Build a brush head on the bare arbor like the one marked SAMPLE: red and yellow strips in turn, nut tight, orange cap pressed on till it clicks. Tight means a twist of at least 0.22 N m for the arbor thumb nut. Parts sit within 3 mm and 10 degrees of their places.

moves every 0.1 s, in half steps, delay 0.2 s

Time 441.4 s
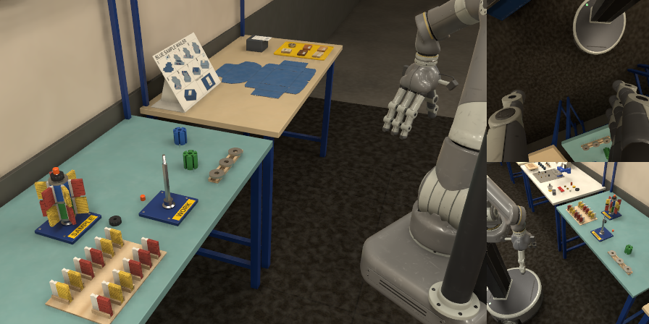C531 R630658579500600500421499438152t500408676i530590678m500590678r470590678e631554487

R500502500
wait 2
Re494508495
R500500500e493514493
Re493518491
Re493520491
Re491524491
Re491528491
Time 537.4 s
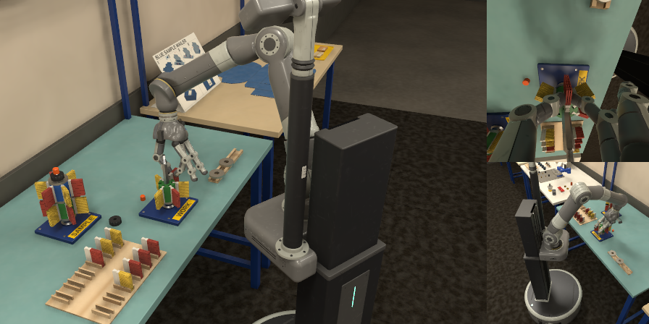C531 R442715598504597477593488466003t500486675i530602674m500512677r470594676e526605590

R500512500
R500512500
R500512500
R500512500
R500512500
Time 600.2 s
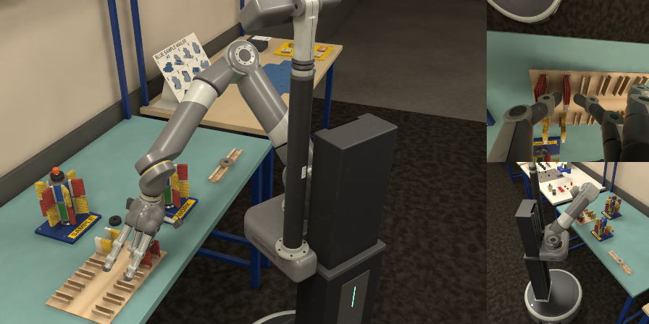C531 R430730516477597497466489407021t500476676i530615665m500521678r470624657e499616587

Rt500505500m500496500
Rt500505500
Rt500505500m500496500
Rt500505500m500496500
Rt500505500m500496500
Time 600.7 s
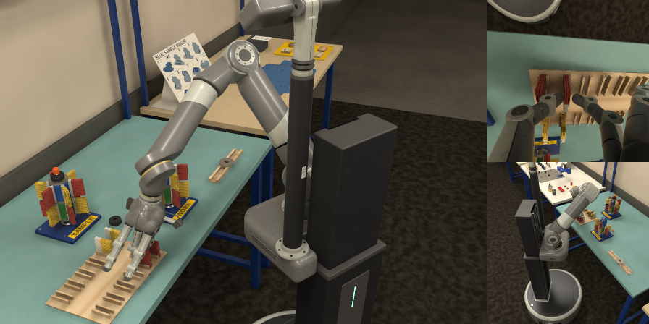C531 R430730516477597497466489407014t500480676i530620661m500518678r470624657e499616587

Rt500505500m500496500
Rt500503499i500504496m500496499
Rt500510495i500501499m500484493r500495504
R500504500t500517491i500498502m500473486r500493506
R500502500t500519490i500495504m500470484r500492506
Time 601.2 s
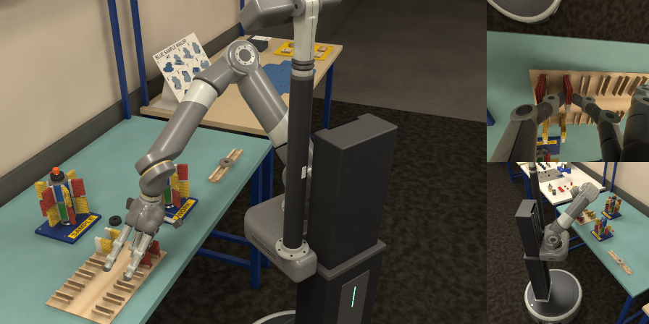C531 R430730516477597497466489407007t500485676i530620661m500515679r470624657e499616587

R500490500t500519491i500493505m500470484r500492506
R500474500500502500500i500493505r500492506
R502460504500506500500i500493505r500492505
R499448510500510500500i500493505r500492505e530482503
R500432524500524500500r500492505e544472500
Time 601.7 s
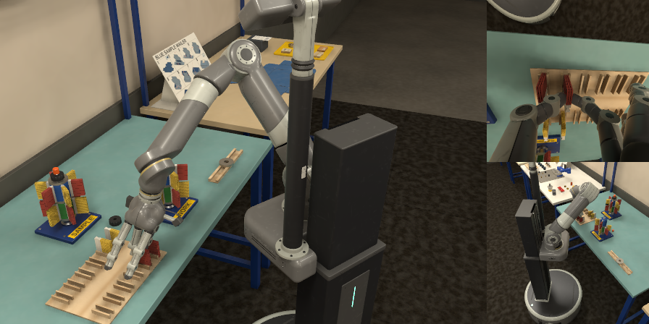C531 R430726516477597497465489407003t500486675i530611668m500513677r470612667e502614587

R500416544500544500500i500498501r500492505e561462490
R502412558500558500500i500501499r500492505e570458481
R503416569500564498500e569462474
R503426579502566498500i500498501r500496502e563468472
R506434589502566498500e559472473
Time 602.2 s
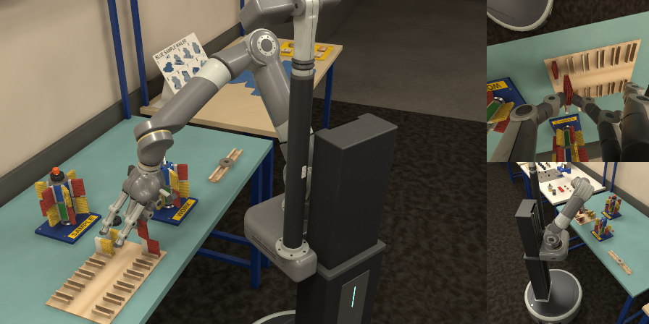C531 R430706525477597504438488422003t500486675i530606672m500513677r470601674e515607585

R509438595502566498500i500496502r500499500e553474473
R509438599502566498500
R507440599502566498500i500497502r500498500
R507442597500566500500i500496502
R507462593502562500500
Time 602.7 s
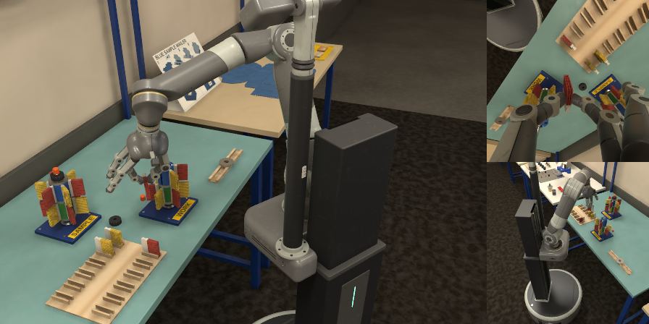C531 R432687550484597517404489473003t500486675i530603673m500513677r470597676e531599578

R506488585502556498500i500499500e497498492
R504516567502544498500i500498500m500470484e487504509
R503536549502530498500
R503538526502516500500i500496502
R501532508
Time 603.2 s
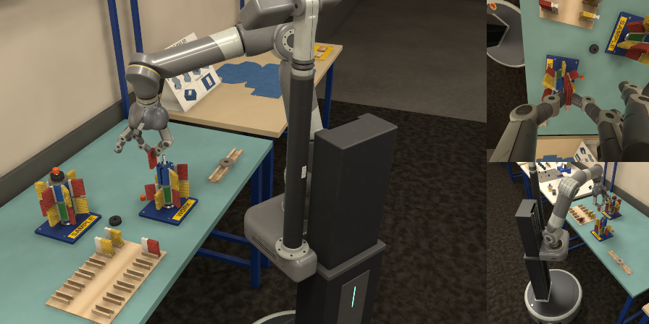C531 R434679573495597522404489527003t500486675i530599675m500513677r470595676e533598575

R502522500
R500510500
hold
hold
hold
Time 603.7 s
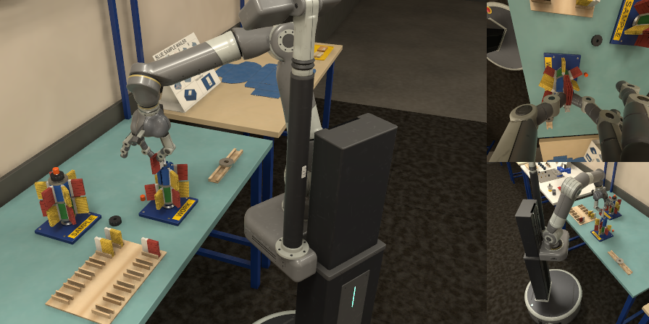C531 R434686577497597523406489534003t500486675i530595676m500513677r470595676e532599577

R502502498500500502500
R504506496501500506500
R504508498
R502508498
R498510500
R500512500
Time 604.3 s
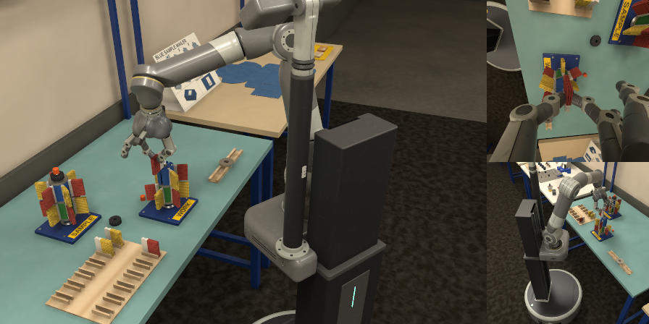C531 R435687576494597524407486533003t500486675i530595676m500513677r470595676e534598576

R502512500
R500512500
R500512500
R500512500
R500512500
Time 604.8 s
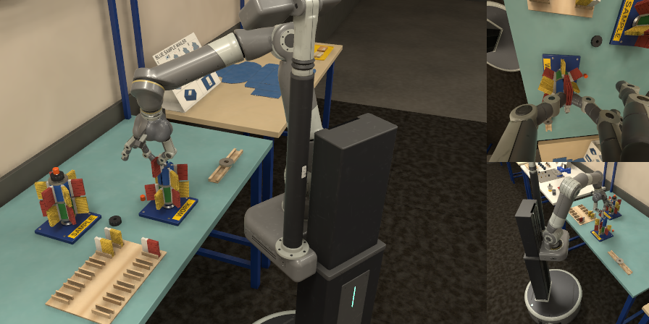C531 R435690576495597524407486534003t500486675i530595676m500513677r470595676e533598576

R500512500
R500512500
R500512500
R500512500
R500512500500498500500
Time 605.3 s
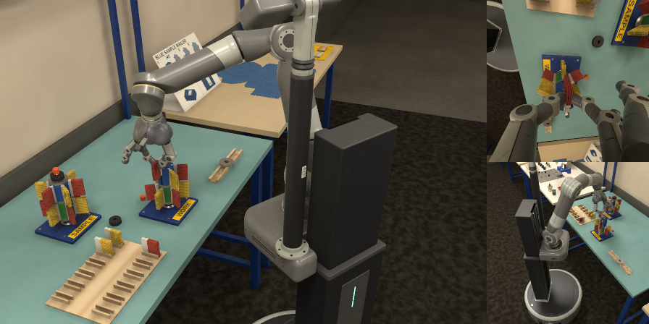C531 R435693576495597524407486533003t500486675i530595676m500513677r470595676e532599577

R500512500
R502512500
R500512500
R500512500
R500512500
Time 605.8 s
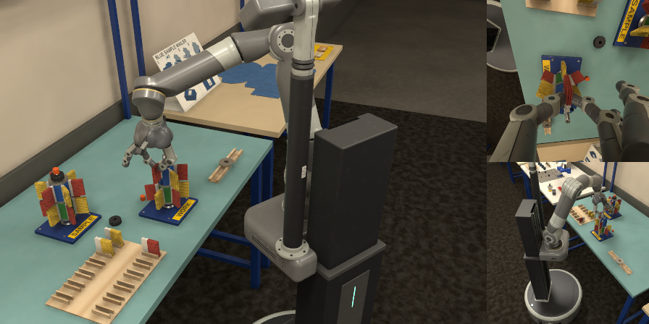C531 R435696576495597524406487533003t500486675i530595676m500513677r470595676e531599578

R500512500
R500512500
R500512500
R502512500e499504508
R500512500
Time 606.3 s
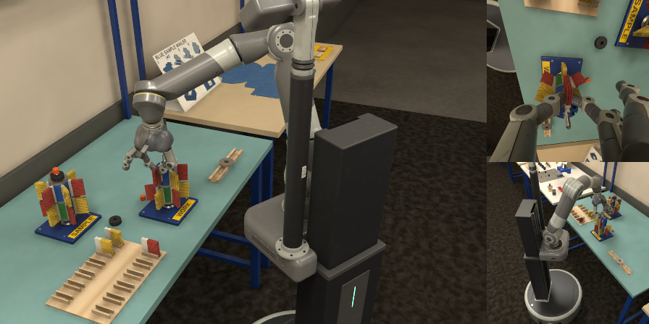C531 R435698576494597524406486533003t500486675i530595676m500513677r470595676e530600579

R500512500
R500512498
R500512500
R500512500
R500508500
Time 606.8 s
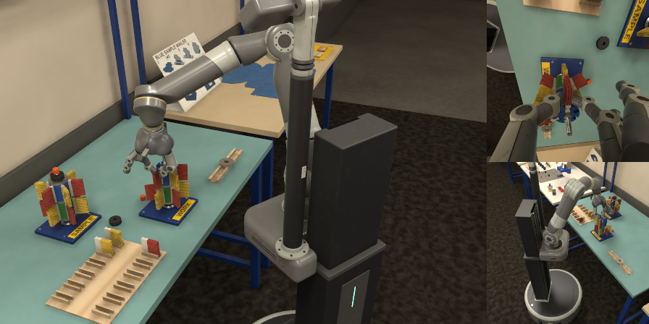C531 R435701576495597524406487533003t500486675i530595676m500513677r470595676e529601581

hold
hold
R500504500t500511495m500481491
Rt500502499m500496499
Rt500499500m500501500
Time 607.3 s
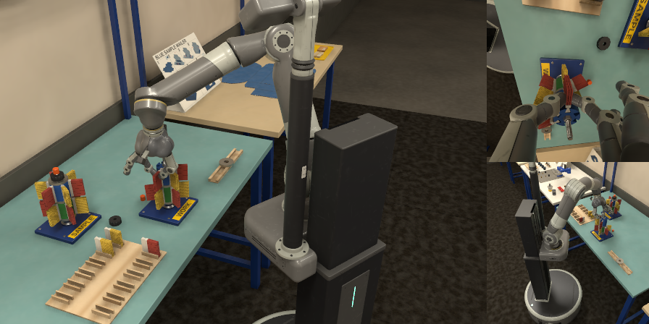C531 R435702576494597524406486533003t500486675i530595676m500513677r470595676e528601581

Rt500498500m500502500
Rt500497500m500503500
R500500500t500494500i500505497m500505500r500505498
R500482498t500493500i500517491m500505500r500515492
R497466492500498500500i500517490r500517491
R490464481500488500500i500516490r500516490
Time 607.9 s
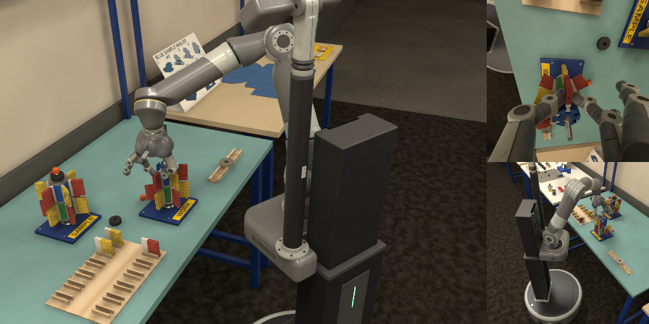C531 R435703576494597524406486533012t500482675i530596676m500518678r470596675e528601581

R481474470500476500500i500512491r500514490
R468482453500460500500i500511491r500512491e487508511
R460488438500446498500i500508493r500509493e474514522
R456496434500438498500
R454506433500436498500
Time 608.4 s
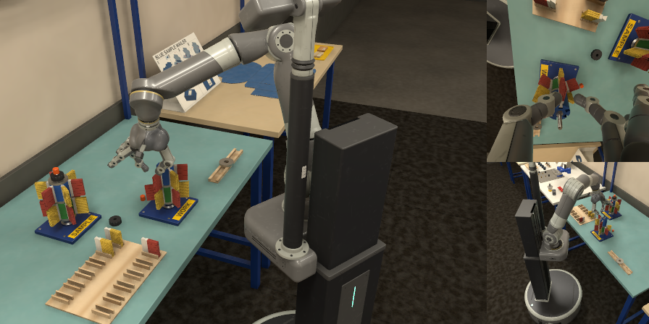C531 R430694569490597523402486514021t500477675i530619661m500521678r470620661e529601580

R452522435500438500500
R450536437500438500500
R450550435500438500500e433542530
R450560435498438500500
R448566437498436500500
